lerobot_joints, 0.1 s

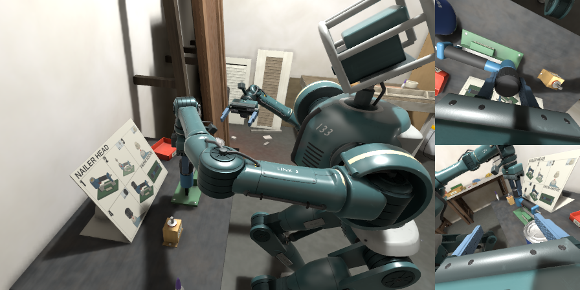R joints -18 48 37 119 -55 81 -52, 339 -291 836, 31 91 -27, 93 -35 -10, 110. L joints 94 5 -90 73 -87 92 -106, 489 -37 776, 0 0 -100, -10 99 0, 45. Torso joints 180. Base. Camera 340 617 1271, 6 -85 -52, -99 -11 5
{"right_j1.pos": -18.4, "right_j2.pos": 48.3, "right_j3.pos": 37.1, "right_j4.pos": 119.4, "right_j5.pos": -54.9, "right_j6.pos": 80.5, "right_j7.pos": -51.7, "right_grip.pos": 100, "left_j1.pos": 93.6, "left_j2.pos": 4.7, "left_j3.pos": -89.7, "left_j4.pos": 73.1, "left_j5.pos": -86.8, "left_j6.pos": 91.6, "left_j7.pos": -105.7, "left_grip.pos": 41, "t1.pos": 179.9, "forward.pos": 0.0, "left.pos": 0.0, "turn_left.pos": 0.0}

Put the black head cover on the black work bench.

{"right_j1.pos": -18.3, "right_j2.pos": 48.6, "right_j3.pos": 37.4, "right_j4.pos": 119.6, "right_j5.pos": -54.7, "right_j6.pos": 80.5, "right_j7.pos": -51.2, "right_grip.pos": 100, "left_j1.pos": 95.7, "left_j2.pos": 5.0, "left_j3.pos": -91.5, "left_j4.pos": 73.5, "left_j5.pos": -84.5, "left_j6.pos": 90.2, "left_j7.pos": -78.3, "left_grip.pos": 32, "t1.pos": 176.7, "forward.pos": 0.0, "left.pos": 0.0, "turn_left.pos": 0.0}
